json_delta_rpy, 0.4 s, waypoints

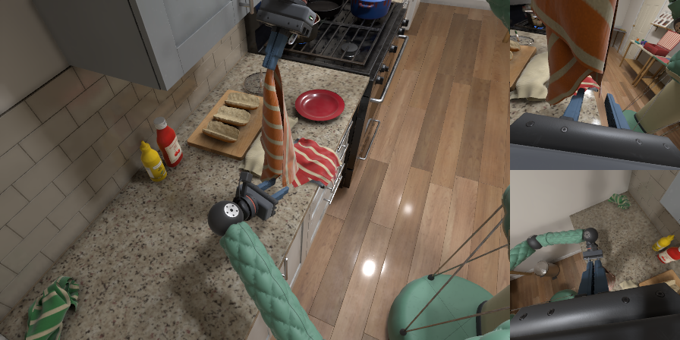R 810 47 967, 20 61 -77, 95 -31 0, 2. L 784 105 608, -37 -86 -34, -92 39 0, 38. Base. Camera 594 642 1366, 28 -58 -76, -94 -34 -8

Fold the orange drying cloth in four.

{"right": {"position": {"x": -0.1, "y": 0.3, "z": 0.1}, "rotation": {"roll": 0.0, "pitch": 0.1, "yaw": 0.0}, "grip": 0.00}, "left": {"position": {"x": -5.7, "y": -13.8, "z": -4.9}}}
